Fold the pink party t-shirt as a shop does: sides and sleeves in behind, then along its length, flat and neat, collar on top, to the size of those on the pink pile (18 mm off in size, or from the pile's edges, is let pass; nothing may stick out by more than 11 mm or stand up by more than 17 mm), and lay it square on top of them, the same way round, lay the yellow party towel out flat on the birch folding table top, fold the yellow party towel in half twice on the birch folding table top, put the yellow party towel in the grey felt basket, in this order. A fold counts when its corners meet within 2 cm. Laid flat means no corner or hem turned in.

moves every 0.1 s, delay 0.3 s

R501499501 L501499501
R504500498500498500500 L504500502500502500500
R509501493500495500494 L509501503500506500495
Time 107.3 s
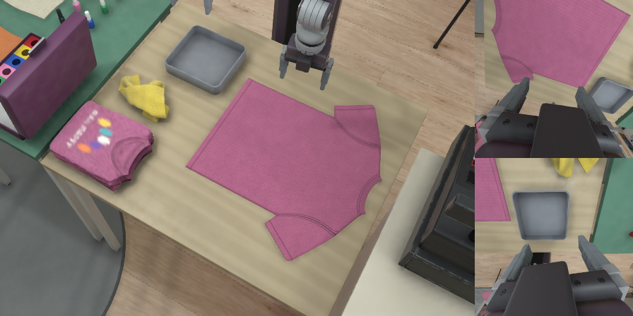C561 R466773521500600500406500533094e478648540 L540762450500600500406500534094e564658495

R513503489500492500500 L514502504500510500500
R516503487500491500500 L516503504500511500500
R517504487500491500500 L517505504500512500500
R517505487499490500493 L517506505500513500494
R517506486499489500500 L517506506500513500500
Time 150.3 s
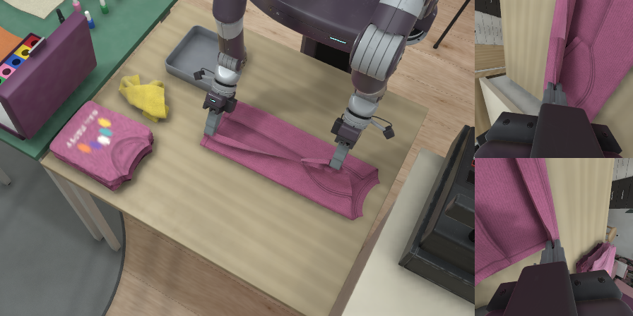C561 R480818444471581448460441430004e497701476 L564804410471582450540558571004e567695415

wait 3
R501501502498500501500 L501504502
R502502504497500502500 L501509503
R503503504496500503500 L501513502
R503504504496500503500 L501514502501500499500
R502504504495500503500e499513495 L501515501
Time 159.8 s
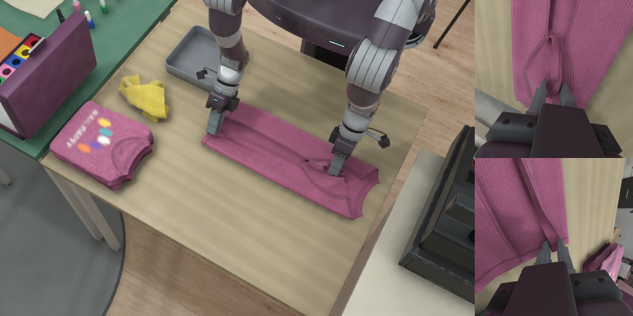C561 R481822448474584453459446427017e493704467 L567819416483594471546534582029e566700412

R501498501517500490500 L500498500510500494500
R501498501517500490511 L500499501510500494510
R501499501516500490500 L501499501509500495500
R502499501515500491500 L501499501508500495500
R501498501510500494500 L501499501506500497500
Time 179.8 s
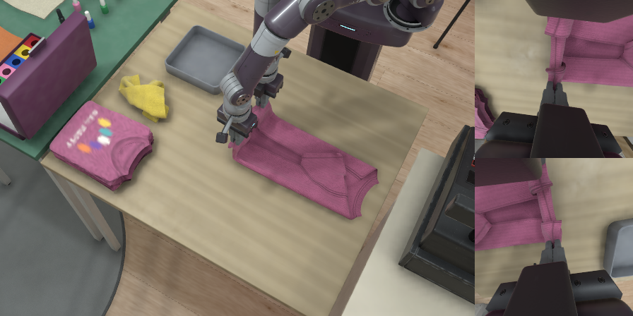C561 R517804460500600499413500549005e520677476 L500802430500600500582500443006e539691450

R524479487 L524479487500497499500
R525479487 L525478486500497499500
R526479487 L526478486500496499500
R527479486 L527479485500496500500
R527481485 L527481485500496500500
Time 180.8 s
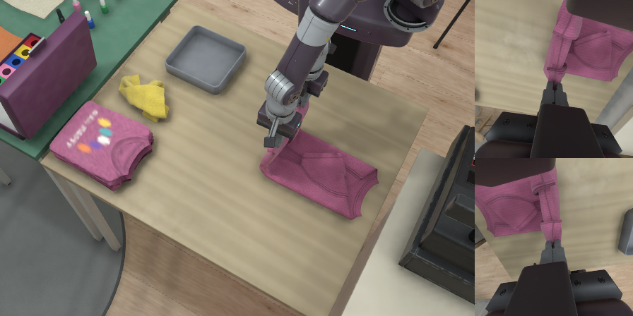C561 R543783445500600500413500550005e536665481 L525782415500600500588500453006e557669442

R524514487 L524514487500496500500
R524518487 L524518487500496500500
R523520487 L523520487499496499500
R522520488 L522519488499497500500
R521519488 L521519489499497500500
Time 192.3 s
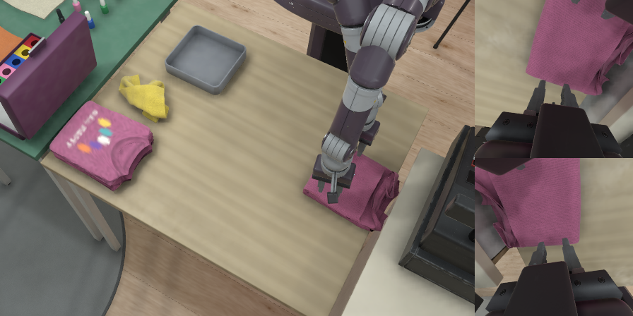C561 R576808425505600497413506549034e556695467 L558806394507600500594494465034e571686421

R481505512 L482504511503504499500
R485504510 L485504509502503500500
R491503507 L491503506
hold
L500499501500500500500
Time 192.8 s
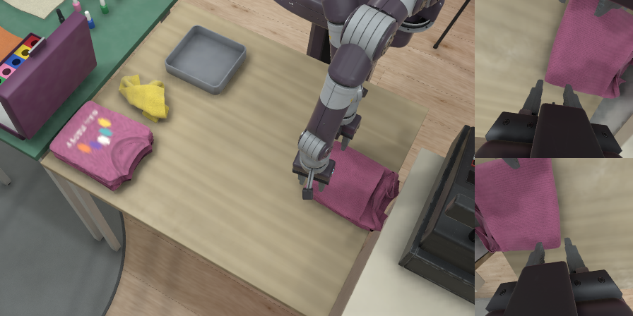C561 R566810431505600497413506549042e551692468 L548809400510599505591493458043e563690424

hold
hold
R500502502501499497500 L500501504500501498500
R501505503501499495500 L501504507499501497500
R501507503500499494500 L502507508498502496500
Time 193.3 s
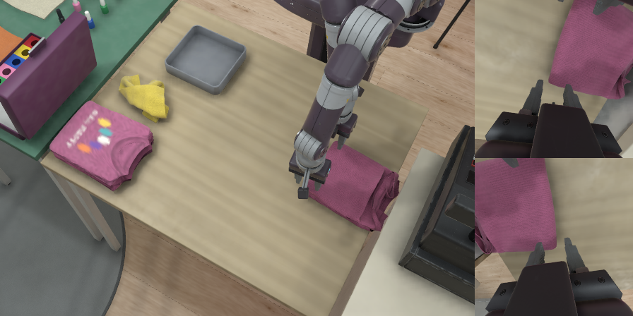C561 R564811432505600497413505549042e550692468 L547809401510599506590494457043e562692425

R502508503500499493500 L503508508498503495500
R502509503501498492500 L502509506498503494500
R502511503501498492500 L502510505498502494500
R502511502500499495500 L501511503499501496500
R501511501 L500511502
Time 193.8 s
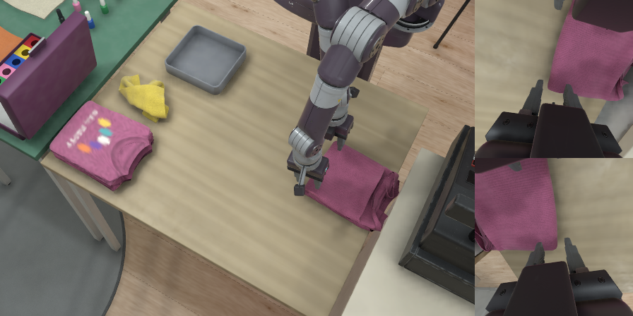C561 R565814433514599499413513548042e547695467 L548813403516599504588487455043e559694426

R501511501 L501511502
R500511501 L501510502
R500509501 L500509502
R500508501 L499508501
R500504501 L499504501
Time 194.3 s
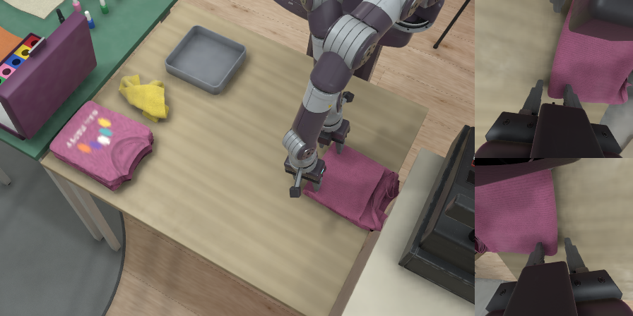C561 R565821433519598500413517547042e545701466 L548819404521598502587482454043e556700427

L500501501
hold
hold
R500500502 L500500501
R500501501
R500501501 L500500501
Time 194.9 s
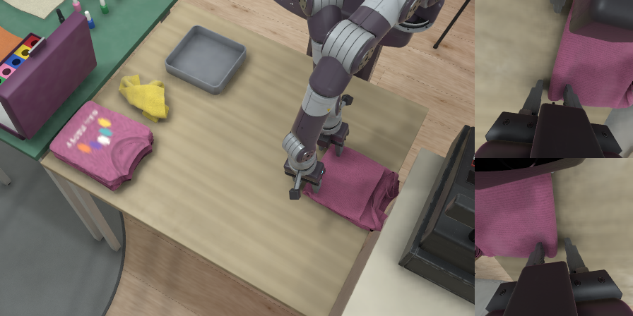C561 R565823434519598500413517547042e545705466 L548822404521598502587482454043e556703427

R500501501 L500500501
R500501501
R500502501 L500500501
L500501501
hold
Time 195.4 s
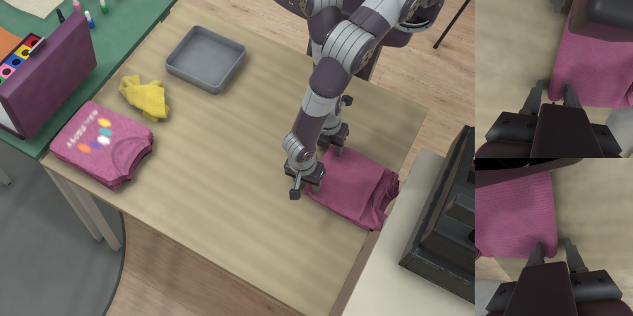C561 R565824434519598500413517547042e545705465 L548822404521598502587482454043e556704426

R500500502
R500501502
hold
L500500501
R500500501
hold
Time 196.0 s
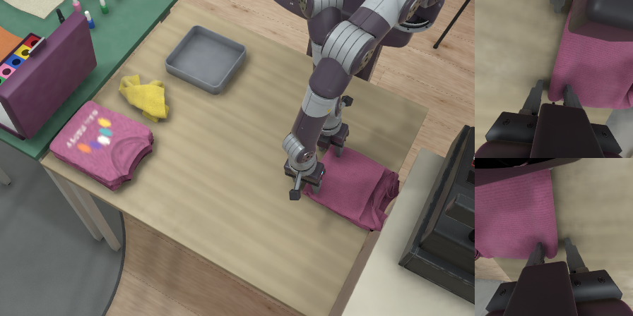C561 R566825434519598499413517547042e545706465 L548823404521598502587482454043e556704426

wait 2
R500501501 L501500501500501500500
hold
L500501502
R501500501499500499500 L500501501
R502501501499500498500 L502500500499500499500
R503501500498500497494 L503499499498500497493
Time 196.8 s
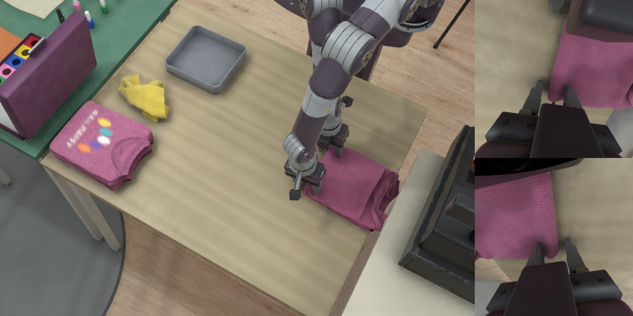C561 R566825433519598499413517547042e545706465 L548823404521598502586482453043e556704426

R504501499498500496500 L503500499498500496500
R505500498498500496492 L503500499498500496495
R505500498498500496500 L504500499498500496500
R504499498497500495495 L504500499498500496495
R503500498496500494500 L503500500497500495500
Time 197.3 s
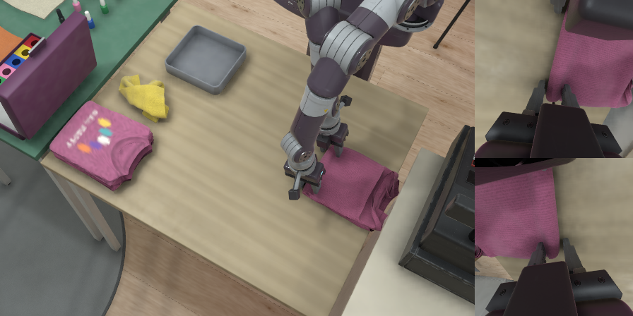C561 R566825433523597497414522546037e544707466 L549823404525597500586478453036e555705427

R503500498496500494495 L503500499496500495494
R503499498496500493500 L503500499496500494500
R504499499497500494495 L504499499497500495494
R503499499 L503500499
R502500499500500500492 L502500500500500499492
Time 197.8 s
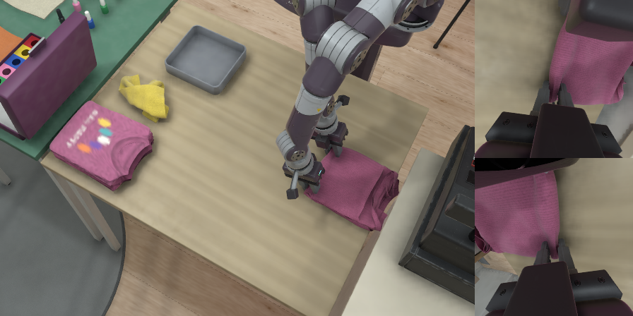C561 R568825432531595492416531545020e542709469 L551823403532594496584469455021e554707429

R502500500500500500492 L502500500500500500492
R501501501500500500495 L501501500500500500495
R500501501500500500495 L501501500500500500495
L500501501500500500495
hold
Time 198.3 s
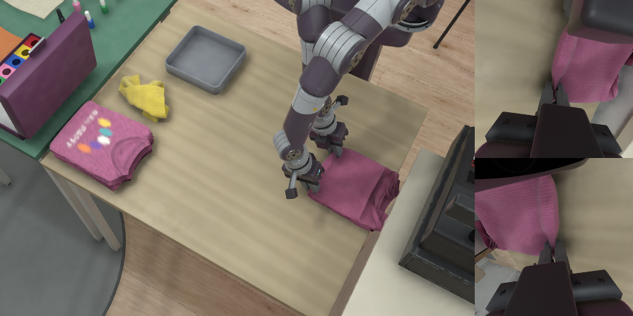C561 R569825432536593490418536544010e540710471 L552823403537593493582464456010e553708429

hold
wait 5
R497499502 L499499501
R495497503501501501500 L497497502500501501500
R494496504 L495495503
R493494505501501502500 L494494504501501501500
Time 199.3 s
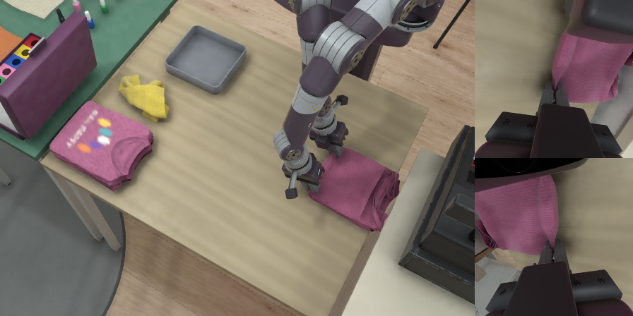C561 R569825432536593490418537544008e540710471 L552823403537593493582464456009e553708429

R492492506 L494492504
R491491506501501502500 L493491505501500501500
R490490507501501502500 L491490506501500502500
R488489507502500503500 L488489507502500503500
R486489509502500503500 L486488508502500504500
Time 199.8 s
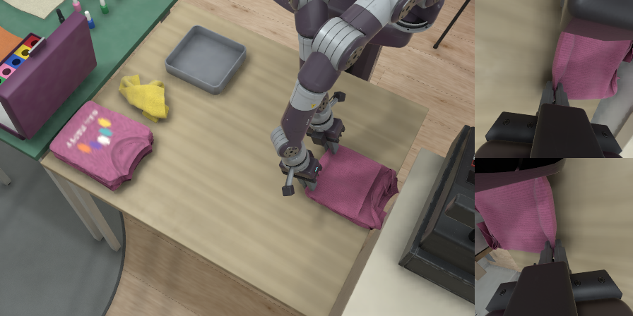C561 R566822433534594491418534546008e539707472 L549820404536593494582466454008e552706430

R486488509502500504500 L486487509502500504500
R487486510502500504500 L487486508502500504500
R489485508503500504500 L489485508502500504500
R492485506503500505500 L492484505503500504500
R495483504503500505500 L496483503503500504500
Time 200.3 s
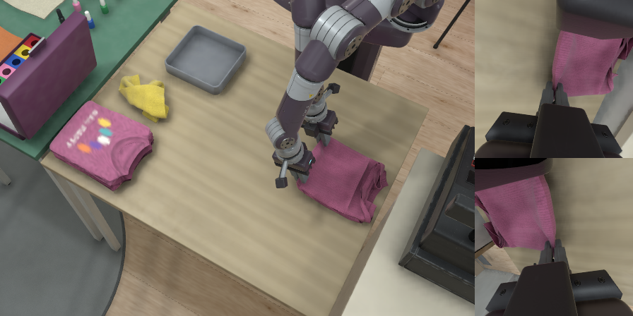C561 R559816437529596493417529547008e537699472 L543814407530595496583472453008e550700433

R498482503504500506500 L498481502503500505500
R499481503504500507500 L499480502504499506500
R499480503504500507500 L499480502504499507500
R498480503504500506500 L499480502504500506500
R498480503504500506500 L499479502503500506500
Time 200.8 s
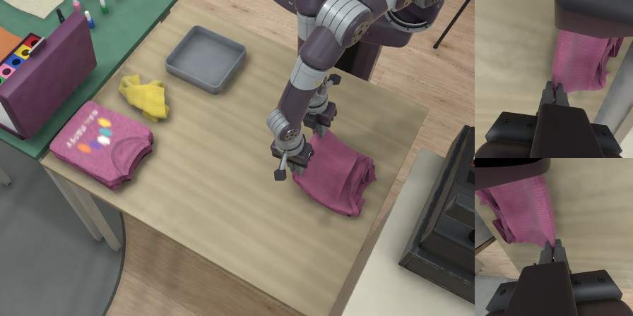C561 R556807439520598498415519549008e538689471 L539806409522597501585481451008e552691434

R499480502503500506500 L499479501503500505500
R499480502503500506500 L499480501503500505500
R500481502503500505500 L499482501503500505500
R500483502503500504500 L499482501503500504500
R500485501503499504500 L500484501503500503500
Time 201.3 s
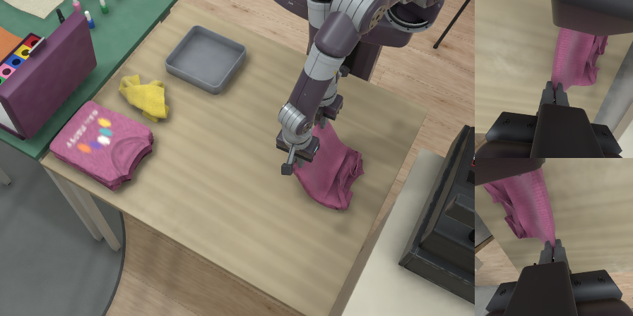C561 R555797439510599503413507549008e541679471 L539795410512599507587493451008e558681433

R499490501 L500490501
L500496501500500501500
hold
L499499501500500501500
hold
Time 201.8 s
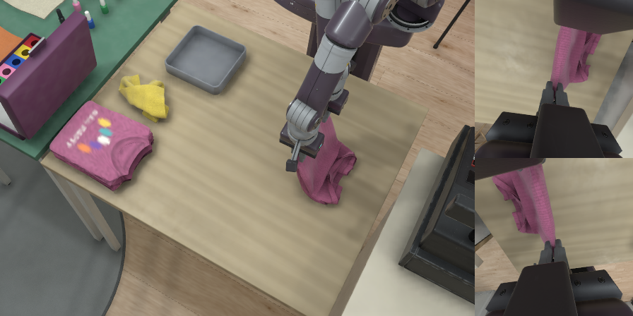C561 R555790439504600507413500549008e542674473 L539789410506599511587500451008e562675433

hold
hold
hold
hold
hold
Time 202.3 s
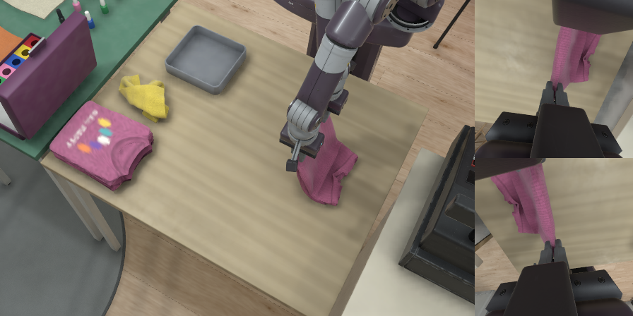C561 R555790439504600508413500549008e542674473 L539788410506599511587500451008e562675433

R500497501 L500497501
R500492501e501493499 L500492501e499494499
R500485502e501486499 L500485502e499486499
R500478502e501479499 L500479502e499480499
R500474502e500476500 L500474502e500476500
R500469501e500472502 L500468501e501472501
R500471501e500474501 L500470501e501474501
R500475501e500477500 L500475500e500478500
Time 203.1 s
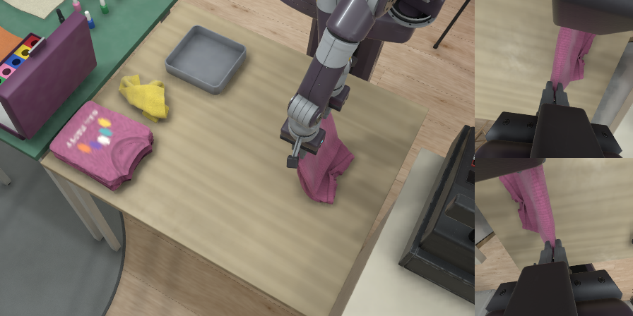C561 R555785439504600508413500549008e542669473 L539783410506599511587500451008e562669434

R500478501e500479499 L500479501e499480499
R500477501e500478500 L500477501e499479499
R500478502e500479499 L499477501e499479500
R500478502e500479499 L500477501e500480500
R500479502e500480499 L500479502e500481500
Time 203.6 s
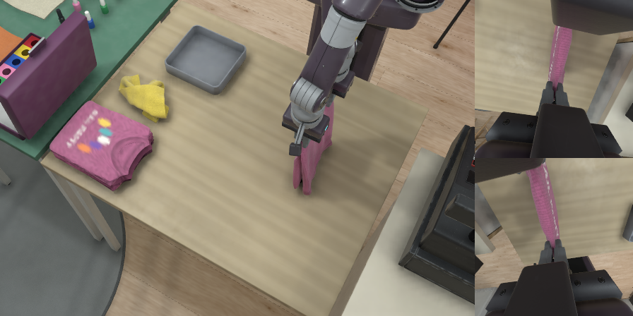C561 R555771439504600507413500549008e542656474 L539769410506599511587500451008e562656434

R500480501e500481499 L500480501e499481499
R500481501e500481499 L500481501e498481498
R500484501e501483497 L500484501e498484498
R500490502 L500490501e499490499
hold
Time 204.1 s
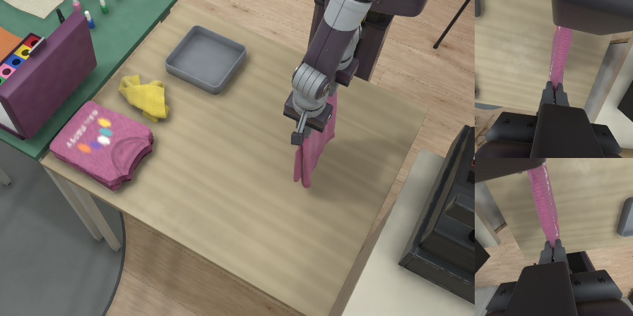C561 R555760439504600507413500549008e542644474 L539758410506599511587500451008e562645434

hold
hold
hold
hold
hold
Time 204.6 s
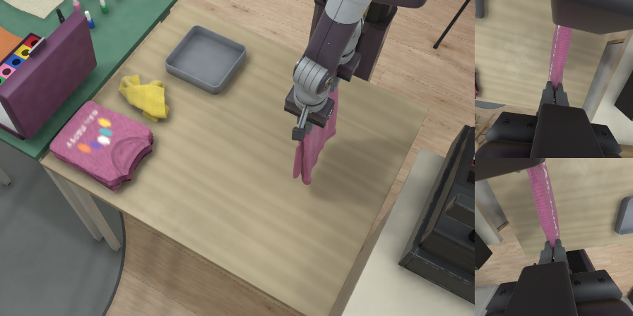C561 R555756439504600508413500549008e542640473 L539754409506599511587500451008e562640433

hold
R496498502500497501500 L500498501500496500500
R492497503500493500500 L501497501500492500500
R490496504500491500500 L502496500500490500500
R490496504500490500500 L503496500500490500500
R489496504500489501500 L503496500500489500500
